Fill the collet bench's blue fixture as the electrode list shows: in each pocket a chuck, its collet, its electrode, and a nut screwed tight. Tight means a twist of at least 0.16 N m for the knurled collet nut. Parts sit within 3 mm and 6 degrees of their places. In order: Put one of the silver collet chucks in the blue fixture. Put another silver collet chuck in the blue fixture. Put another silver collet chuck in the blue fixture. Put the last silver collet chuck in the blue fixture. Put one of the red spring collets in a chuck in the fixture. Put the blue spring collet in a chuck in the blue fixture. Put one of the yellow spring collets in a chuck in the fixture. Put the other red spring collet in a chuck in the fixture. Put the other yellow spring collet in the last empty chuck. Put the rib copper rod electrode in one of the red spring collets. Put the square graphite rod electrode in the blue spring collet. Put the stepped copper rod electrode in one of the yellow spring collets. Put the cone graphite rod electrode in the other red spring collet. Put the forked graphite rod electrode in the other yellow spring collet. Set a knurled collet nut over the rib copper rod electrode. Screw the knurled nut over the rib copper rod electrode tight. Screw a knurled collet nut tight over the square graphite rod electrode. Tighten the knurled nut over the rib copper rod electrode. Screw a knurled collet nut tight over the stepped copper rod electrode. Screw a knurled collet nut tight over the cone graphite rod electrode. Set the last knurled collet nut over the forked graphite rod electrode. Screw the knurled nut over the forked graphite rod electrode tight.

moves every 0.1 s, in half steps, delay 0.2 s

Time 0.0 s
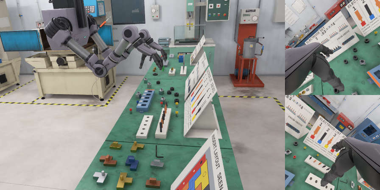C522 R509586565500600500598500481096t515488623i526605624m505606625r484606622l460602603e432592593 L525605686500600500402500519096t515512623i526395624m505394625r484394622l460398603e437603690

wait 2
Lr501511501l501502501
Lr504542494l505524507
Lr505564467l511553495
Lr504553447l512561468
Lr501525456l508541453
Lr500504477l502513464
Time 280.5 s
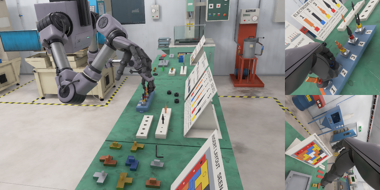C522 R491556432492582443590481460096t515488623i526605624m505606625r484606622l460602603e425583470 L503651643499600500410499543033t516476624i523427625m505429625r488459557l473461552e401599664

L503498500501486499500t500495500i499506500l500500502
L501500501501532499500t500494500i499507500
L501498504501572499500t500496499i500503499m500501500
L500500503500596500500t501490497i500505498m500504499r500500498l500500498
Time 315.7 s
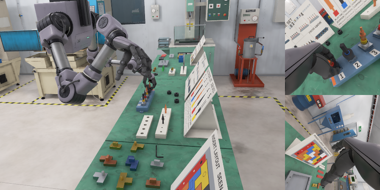C522 R491556432492582443589481460096t515488623i526605624m505606625r484606622l460602603e425583470 L506652658500600500403500525023t522471624i522432625m505435625r488458556l473461552e404592678

Lt492470487r500499499l500499499
hold
L499500499t491470487
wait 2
L499500499499520501500
L499500499500536500500t502470489
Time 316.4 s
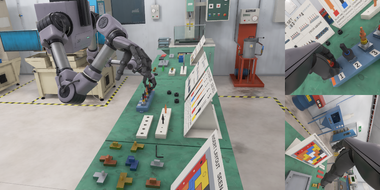C522 R491556432492582443590481460096t515488623i526605624m505606625r484606622l460602603e425583470 L506652658500600501403500525023t512471623i522432625m505435625r488457555l472460551e403592678

L497500497500544500500
L496502496499542501500t507473490i498523493m500512496
L496502496499528501500t509474490i498524492
Lt513476491i498521494m500511496
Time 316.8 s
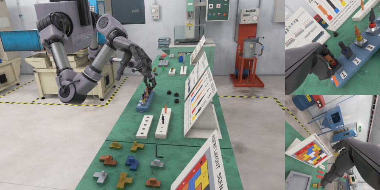C522 R492556432492582443589481460096t515488623i526605624m505606625r484606622l460602603e425583470 L507651659501600501412500548013t505464621i522432625m505439623r488457555l472460551e408587686

Lt512476490i498521493
hold
Lt509482493i499516495m500507497
L489504492497490503500t503494498i500506499m500502499
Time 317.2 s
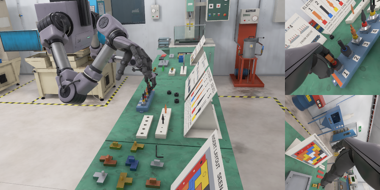C522 R492556432492582443589481460096t515488623i526605624m505606625r484606622l460602603e425583470 L507651659501600501416500555009t506462621i522432626m505443623r488457555l472460551e409587687

L489504492497482503500t500501500i500499500m500499500
L489504492499482501500
L492502492499484501500t501501500m500499500
Lt502501500i500500499
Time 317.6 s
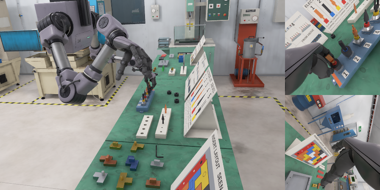C522 R492556432492582443589481460096t515488623i526605624m505606625r484606622l460602603e425583470 L507651659501600500412500548012t504463621i522431626m505441623r488457555l472460551e407588685

Lt502503500i500498499m500499499
Lt505510502i501494500m500493500r500501503l500501502
Lt509517503i501491500m500486501r500501505l501502505
L496502496t510520502i501491500m500482501r500501505l501502507
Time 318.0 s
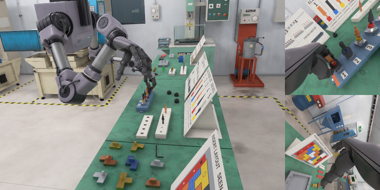C522 R492556432492582443589481460096t515488623i526605624m505606625r484606622l460602603e425583470 L507651659500600500410500543017t504466621i523429625m505438624r488457555l472460551e406588684

Lt508513501i500496499m500484500r500501506
Lt504504501i500501500m500495501r500501505l500500504
Li500503500m500502500r500501505l500500502
L500498500t500497500
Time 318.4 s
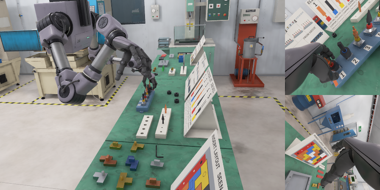C522 R491556432492582443589481460096t515488623i526605624m505606625r484606622l460602603e425583470 L506651658500600500410500543050t515485624i523420625m505419624r489459562l473462558e406588684

L500486500m500503500
L500470500i500501500
L501448501
L504430501
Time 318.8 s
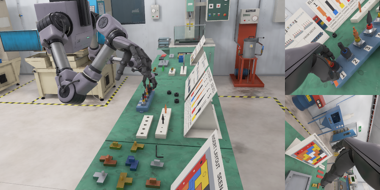C522 R491556432492582443590481460096t515488623i526605624m505606625r484606622l460602603e425583470 L506649658500600500410500543045t515482624i523423625m505423625r489460566l473462559e406587686

L516416501500496500500
L534414500500494500500
L565440503501492501500
L592470504500490500500
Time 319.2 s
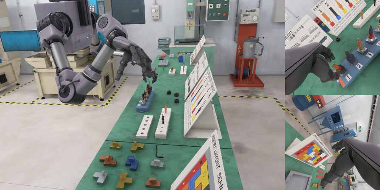C522 R491556432492582443590481460096t515488623i526605624m505606625r484606622l460602603e425583470 L508634658500600500409500541044t515482624i523424625m505423625r489460566l473462559e412576698

L600504501500490500500
L596528503500490500500
L586554501500488500500
L572572501501488499500
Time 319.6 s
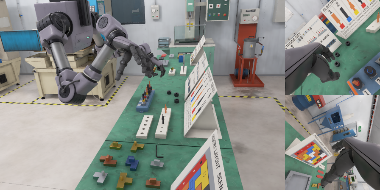C522 R491556432492582443589481460096t515488623i526605624m505606625r484606622l460602603e425583471 L527629659500600500406500535044t515482624i523424625m505423625r489460566l473462559e428590683

L551582500501490499500
L534582500501490499500
L518570501501488499500
L508560500504488499500
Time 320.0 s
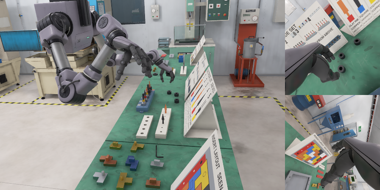C522 R491556432492582443589481460096t515488623i526605624m505606625r484606622l460602603e425583470 L541644659499600499404499527044t515482624i523424625m505423625r489460566l473462559e438597667

L500544500504492499500
L500528500501494499500
L500514503
hold
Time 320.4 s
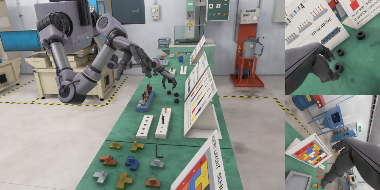C522 R491556432492582443590481460096t515488623i526605624m505606625r484606622l460602603e425583470 L543655659499600500402499520044t515482624i523424625m505423625r489460566l473462559e439599661

L499502499
hold
hold
hold
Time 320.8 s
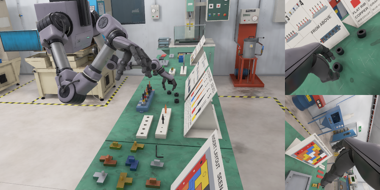C522 R491556432492582443590481460096t515488623i526605624m505606625r484606622l460602603e425583470 L543656659500600500402500519044t515482624i523424625m505423625r489460566l473462559e439599660

L500508500
L501518499t500499500i500502500m500501500
L501524499t500496500i500505500m500505500
L501522499
L500516500i500505500m500505500
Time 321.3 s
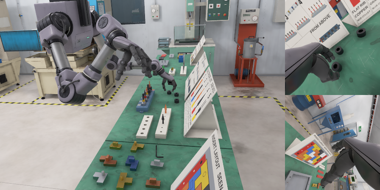C522 R491556432492582443589481460096t515488623i526605624m505606625r484606622l460602603e425583470 L543659659500600500402500519043t515482624i523425625m505424625r489460566l473462559e440599659

L500512500t500497500i500505500m500505500
L500506500t500497500i500505500m500505500
Lt500497500i500505500m500505500
Lt500497500i500505500m500505500
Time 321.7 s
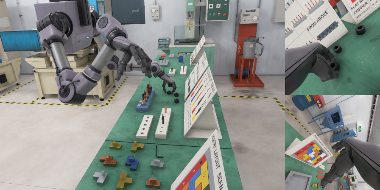C522 R491556432492582443589481460096t515488623i526605624m505606625r484606622l460602603e425583470 L543662659500600500402500519032t515478624i522431625m505430625r489460566l473462559e441599658

Lt500501500i500500499m500505500
Lt500497500i500502500m500501500
Lt501489498i500505499m500504498r500500498l500500499
Lt501480495i499510498m500507497r500500497l500500497
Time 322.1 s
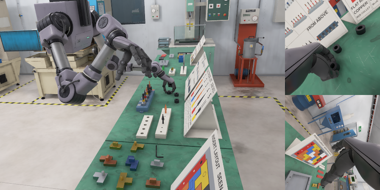C522 R491556432492582443589481460096t515488623i526605624m505606625r484606622l460602603e425583470 L543662659500600500402500519029t515478624i522433625m505435626r489460566l473462559e441599658

Lt501485496i499507498m500506497
Lt501484496i499509497m500507497r500500497
Lr500500497l500500498
L500498500l500500498
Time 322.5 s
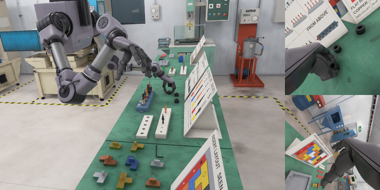C522 R491556432492582443590481460096t515488623i526605624m505606625r484606622l460602603e425583470 L543662659500600500402500519025t515475624i522435625m505435625r489460563l473462556e440599658

L500486500500498500500t502483496i499509498m500508498r500500497l500500498
L500472500l500499498
L497450497500496500500r500499497l500499498
L490432493t502481495i499511497m500509496l500499498
